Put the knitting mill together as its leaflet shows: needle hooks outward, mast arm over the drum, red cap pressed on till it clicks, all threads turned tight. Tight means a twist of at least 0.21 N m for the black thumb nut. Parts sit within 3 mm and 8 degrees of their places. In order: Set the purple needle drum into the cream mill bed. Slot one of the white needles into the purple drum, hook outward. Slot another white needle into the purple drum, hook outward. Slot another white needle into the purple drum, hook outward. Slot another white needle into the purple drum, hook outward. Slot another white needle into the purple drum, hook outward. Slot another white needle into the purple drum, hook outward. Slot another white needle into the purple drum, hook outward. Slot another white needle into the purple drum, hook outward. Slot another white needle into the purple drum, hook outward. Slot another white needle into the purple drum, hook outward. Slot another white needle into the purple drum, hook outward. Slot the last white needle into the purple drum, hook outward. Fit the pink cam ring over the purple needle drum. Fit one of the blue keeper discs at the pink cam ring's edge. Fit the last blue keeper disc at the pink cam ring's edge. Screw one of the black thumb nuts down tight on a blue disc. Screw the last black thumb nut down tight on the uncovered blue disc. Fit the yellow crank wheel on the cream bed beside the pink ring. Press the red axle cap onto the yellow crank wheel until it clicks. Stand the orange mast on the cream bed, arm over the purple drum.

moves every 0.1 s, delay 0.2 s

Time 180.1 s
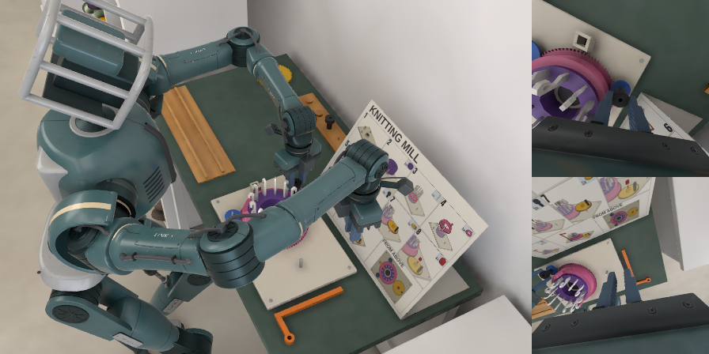C548 R547734421499600500530500405014e490679371 L522772487500600500580500560027e489713554

hold
L500501500500487501500
L500500500500466501500
L499500500500450500500
L499500500500445500500
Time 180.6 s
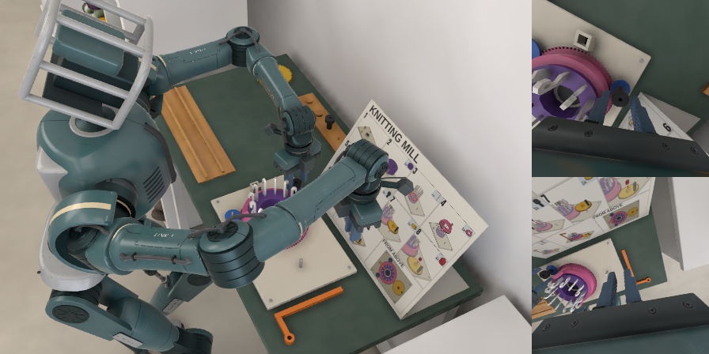C548 R547734421499600500530500405014e490679371 L522772487500600500576500565037e489713554

L500500500500444500500
L500500500500444500500
L500500500500444500500
L500500500499444500500
L500500500499444500500e499498502
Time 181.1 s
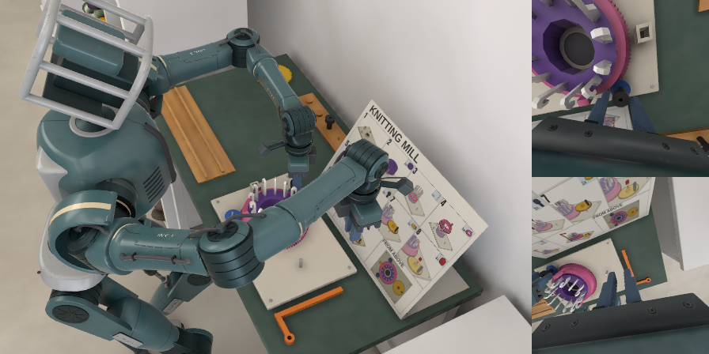C548 R547734421499600500530500405014e490679371 L522772487500600500491500600037e489714554

L500500500500443500500
L500500500500443500500
L500500500500444500500
L500500500500444500500
L500500500500444500500
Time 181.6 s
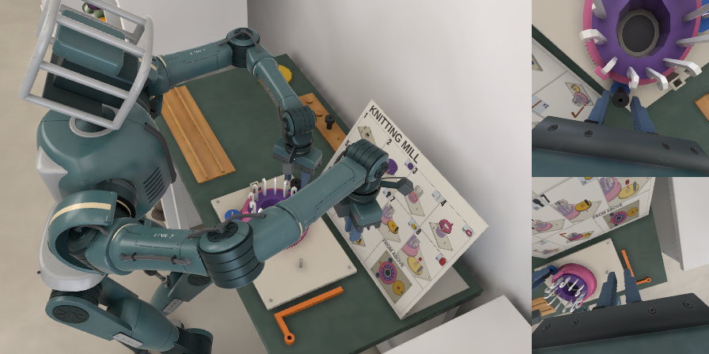C548 R547734421499600500530500405014e490679371 L522772487500600500406500535037e489714554

L500500500500444500500
L500500500500444500500
L500500500500444499500
L500500500500444499500e500499500
L500500500500456500500
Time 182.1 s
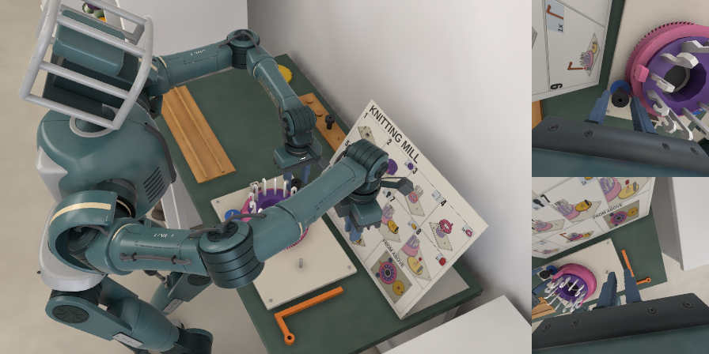C548 R547734421499600500530500405014e490679371 L522772487500600500421500439037e489715554

L500500500500477500500
hold
hold
L500500500500501500463
hold
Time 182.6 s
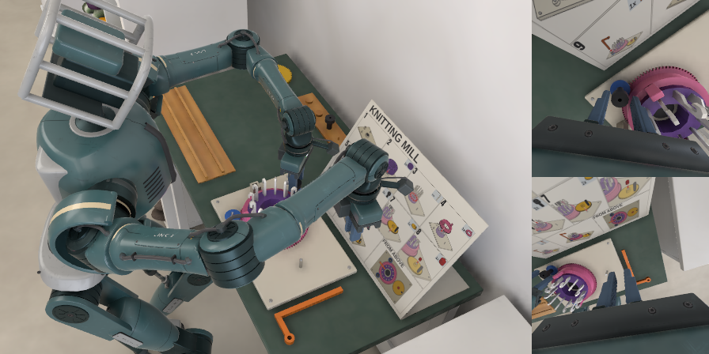C548 R547734421499600500530500405014e490679371 L522772487500600500461500408037e489715554

hold
hold
L500500499499512500500
L500500499500534500500
L500500499500551500500
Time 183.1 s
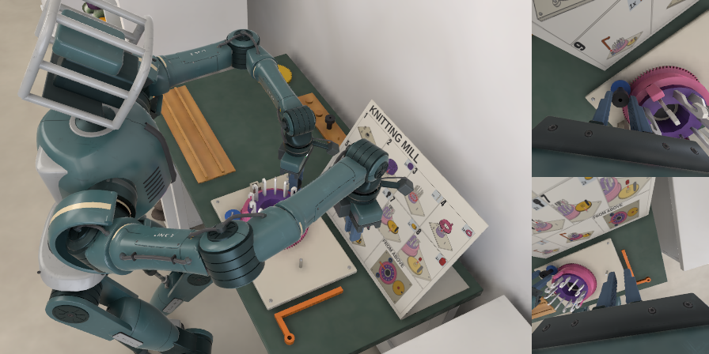C548 R547734421499600500530500405014e490679371 L522772487500600501460501408028e489715554

L500500500500557500500
L500500500500558500500
L500500500500558500500
L500500499500558500500e501495499
L500500499500557500500
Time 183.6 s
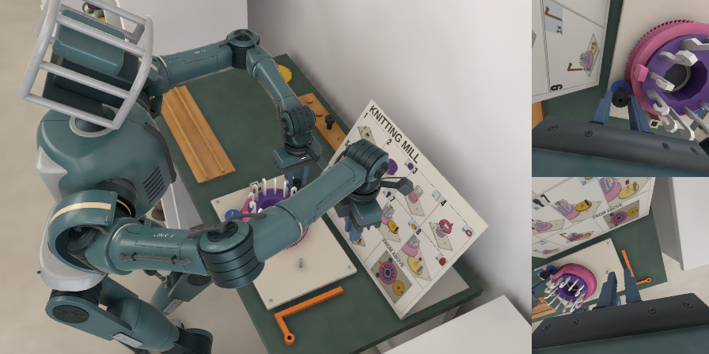C548 R547734421499600500530500405014e490679371 L522772487500600500405500468028e488715554

L500500499501557500500
L500500500501557500500
L500500500500558500500
L500500500500558501500
L500500499501558500500
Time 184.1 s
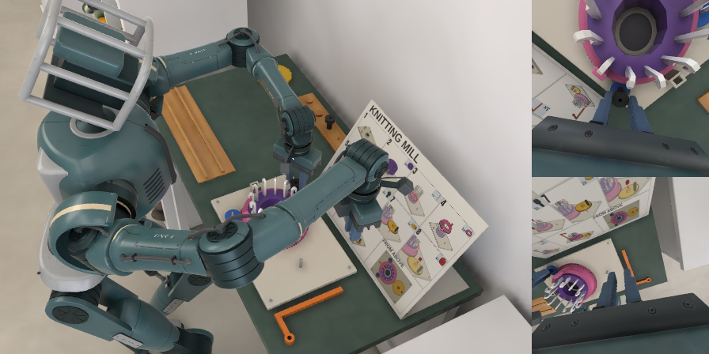C548 R547734421499600500530500405014e490679372 L522772487501600500424500565028e489714554

L500500499501558500500
L500500499501546500500
L500500500501524500500
hold
hold
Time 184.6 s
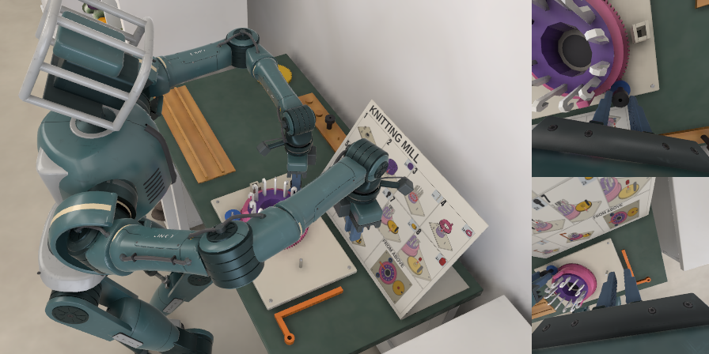C548 R547734421499600500530500405014e490679372 L522772487500600500511500599028e488714554

hold
L500500499500502500500
L500500499500502500510
L500500499500502500509
L500500500
hold
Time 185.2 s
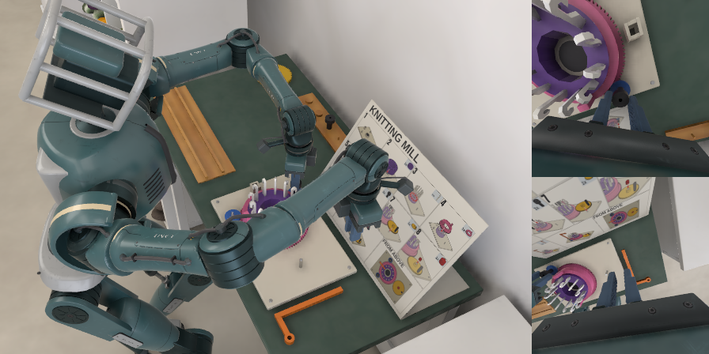C548 R547734421499600500530500405014e490679372 L522772487500600500517500599033e489714554

L500494501
L500485500e500490500
L501473501e499483501
L501463503500499500500
L504465512500496500504
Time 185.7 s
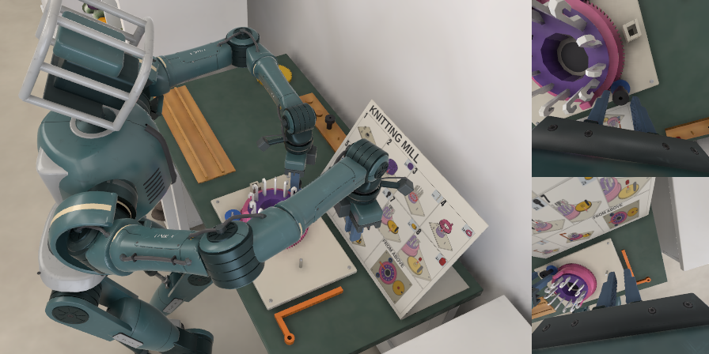C548 R547734421499600500530500405014e490679371 L522767487500600500518500598037e489710554

L510475524500491500500
L515490537500487500500
L519501545500485500500
L520506548500484500500
L520507549500483500500
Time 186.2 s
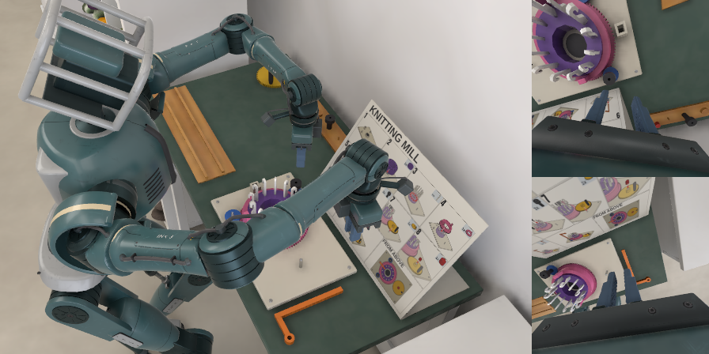C548 R547734421499600500530500405014e490679372 L526755497500600500506500600041e485706559

L520507548500483500500
L520507548500483500500
L521507549500483500500
L521507549501483500500
L520507548501483500500e496498504
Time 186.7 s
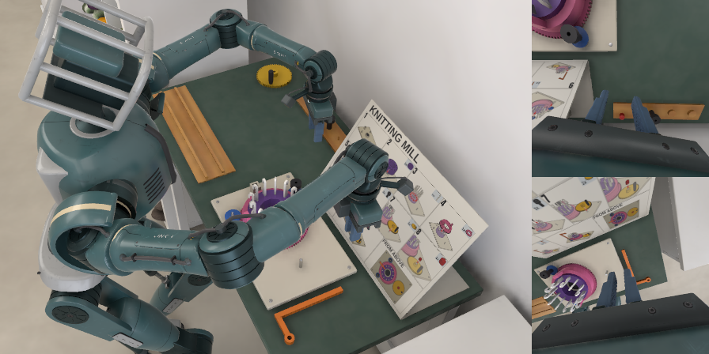C548 R547734421499600500530500405014e490679371 L537758522500600499476501597041e478708568

L520506548500483500500e496498503
L519509545500484499500
L515517537500487500500
L511520525501491500500
L506519512
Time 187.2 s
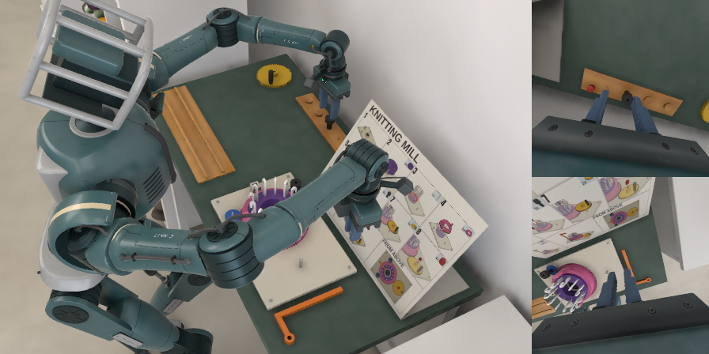C548 R547734421499600500530500405014e490679371 L548763549500600500446500584041e476710570

L502514504
L500507501500500499500
L500502500
hold
hold
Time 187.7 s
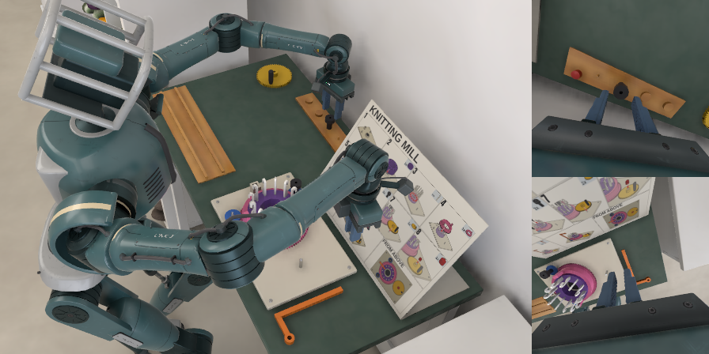C548 R547734421499600500530500405014e490679371 L550771554500600500441500581041e477713570

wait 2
L500507500500498500500
L499514499500497500500
L499517499500497501500
L499514500500497501500
L499508500500498500500
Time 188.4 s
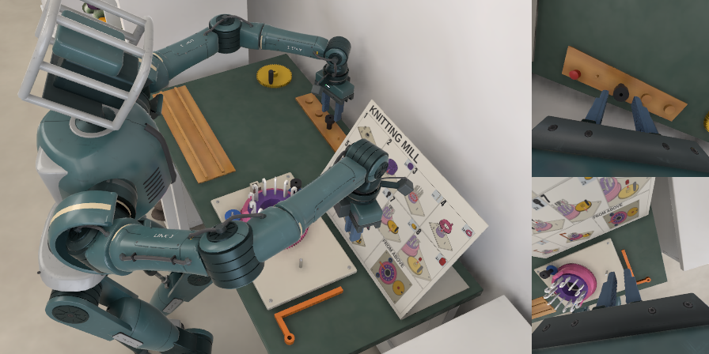C548 R547734421499600500530500405014e490679371 L550773554500600500439500579041e477714570

hold
hold
L500500500500500500460
hold
hold
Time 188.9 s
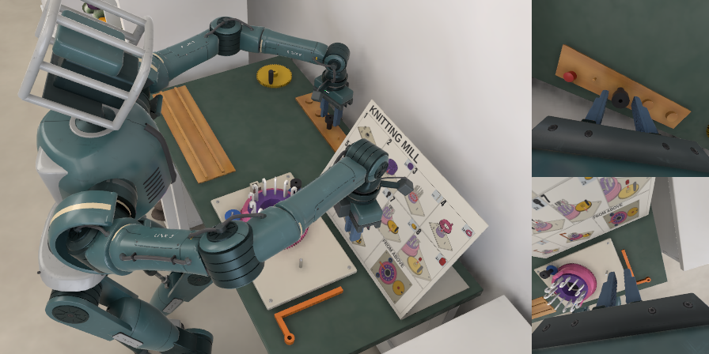C548 R547734421499600500530500405014e490679371 L549777554500600500437500578041e477715570

hold
hold
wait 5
L501501500
hold
hold
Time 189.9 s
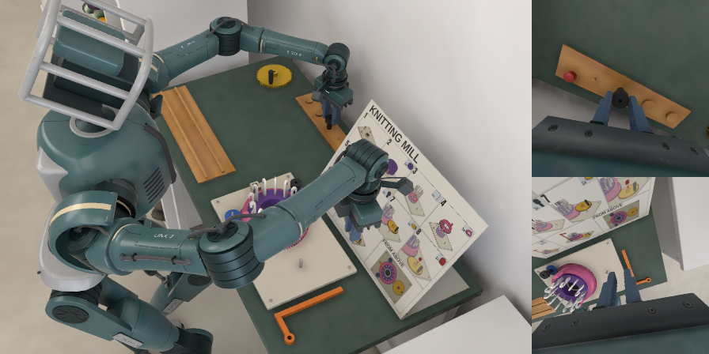C548 R547734421499600500530500405014e490679371 L549777554500600500437500578028e477715570

hold
L500490500
L498478498500498500500
L491469489500488500500
L483469479500476500500
L475477468500464500500
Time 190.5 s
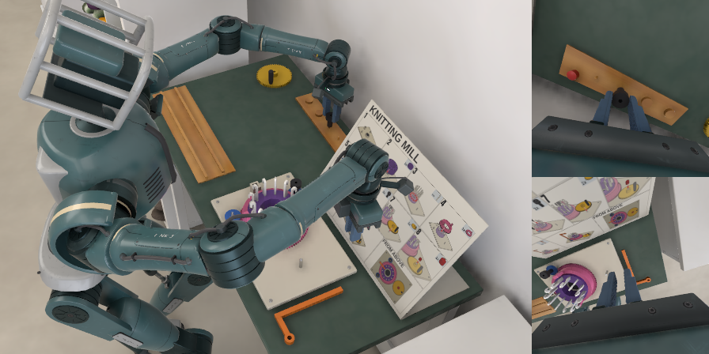C548 R547734421499600500530500405014e490679371 L549773554500600500436500577028e477714570

L469487462499456501500
L467492458499452501500
L467493458500451501500
L466493457500450500500e497493502
L466493457499450500500
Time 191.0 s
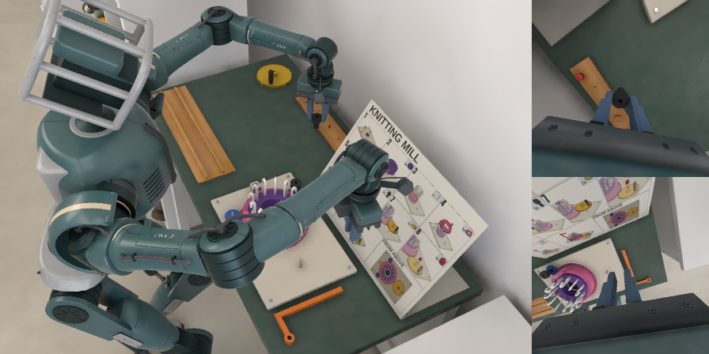C548 R547734421499600500530500405014e490679371 L536762537500600500403500523028e471710574

L466493457499451500500
L467493457499451501500
L467493457499451501500
L467493458500451501500
L466493458500451500500
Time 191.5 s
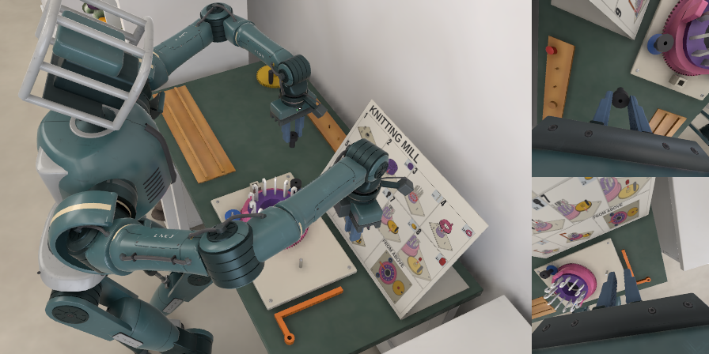C548 R547734421499600500530500405014e490679371 L519758515500600500421500439028e472707574

L466493457500450500500
L467493458499450500500e519487476
L467493458499450500500e520484472
L467494457499450500500e521485468
L466495457499450501500e521486464
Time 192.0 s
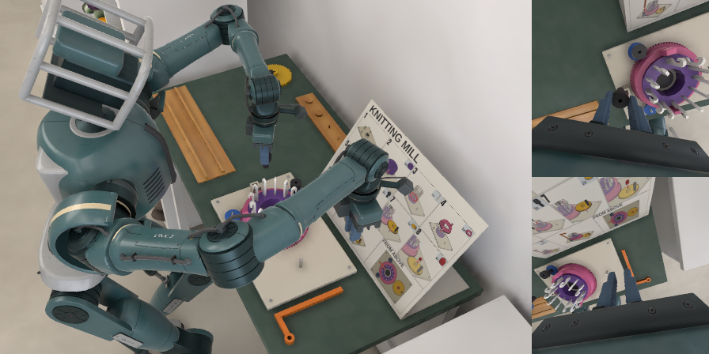C548 R547734421499600500530500405014e490679371 L499754491501600500507500400028e483701562

L468499460499453501500e519487461
L473509467500461500500e516491466
L481518476500471500500
L491521488499484500500
L497517496
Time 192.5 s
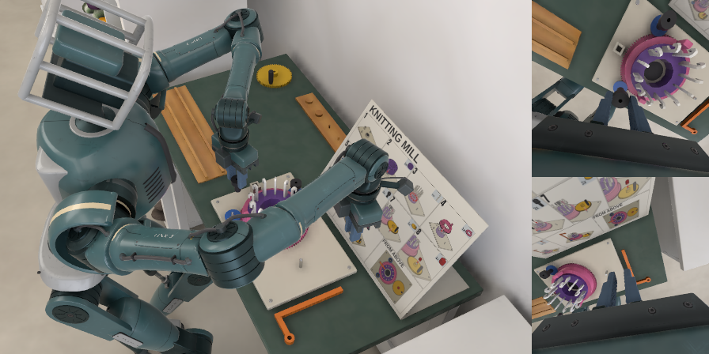C548 R547734421499600500530500405014e490679371 L483755471501600501576500435028e492696543

L500509499
L500503500
hold
hold
hold
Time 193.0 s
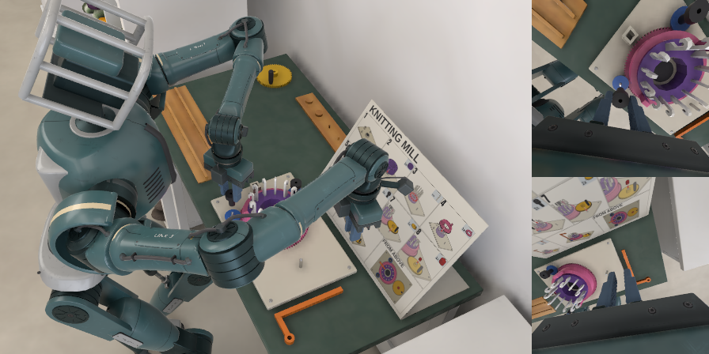C548 R547734421499600500530500405014e490679371 L482761469500600500581500442028e493698542

L500507500
L500514499
L500518499
L500517499
L500513500
L500509500
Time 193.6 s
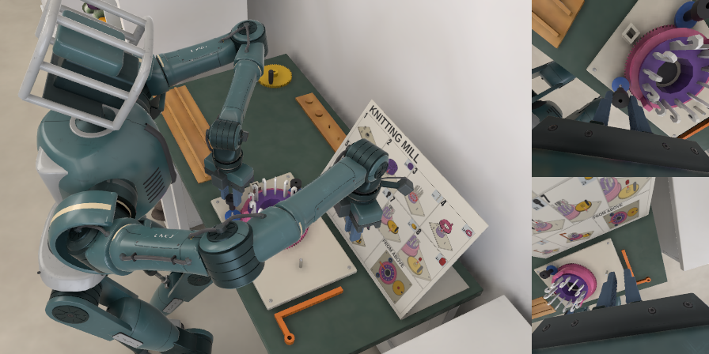C548 R547734421499600500530500405014e490679371 L482767468500600500581500442028e494702542

L500508500
L500508500
L500505500
hold
hold
